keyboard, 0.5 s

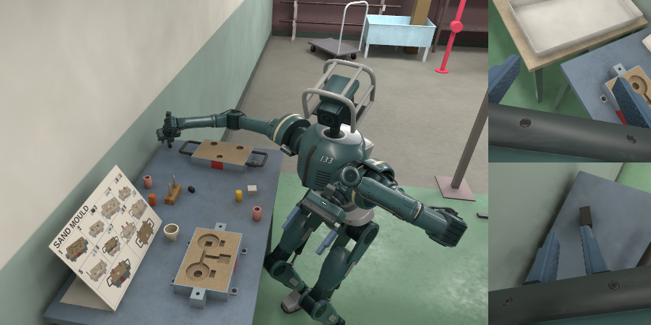R -392 992 1683, -29 75 60, 90 1 43, 26. L 162 742 742, -61 57 -54, -66 0 75, 110. Base. Camera 1067, 0 56 83, 100 -1 0

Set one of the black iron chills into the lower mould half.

R> d8 f20 w36 e3
